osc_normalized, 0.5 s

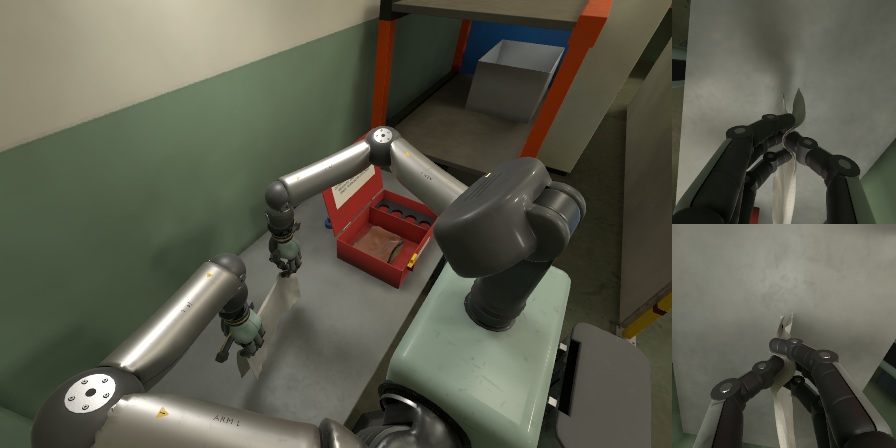R 585 -92 233, 2 1 -100, -95 -32 -3, 1, tips 0 -9 143, 23 -6 143, 0 9 147, -23 -4 145. L 500 153 233, 3 1 -100, 95 30 3, 1, tips 0 11 142, 23 3 144, 0 -8 146, -23 4 144. Base. Camera 91 324 1016, 43 -59 -69, -81 -58 -1

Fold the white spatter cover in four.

[0.262, 0.056, 0.051, 0.007, -0.025, 0.164, 1.00, 0.000, 0.000, 0.000, 0.000, 0.000, 0.000, 0.000, 0.000, 0.000, 0.000, 0.000, 0.000, 0.099, 0.004, 0.055, 0.005, -0.032, 0.162, 1.00, 0.000, 0.000, 0.000, 0.000, 0.000, 0.000, 0.000, 0.000, 0.000, 0.000, 0.000, 0.000, 0.000, 0.000, 0.000]
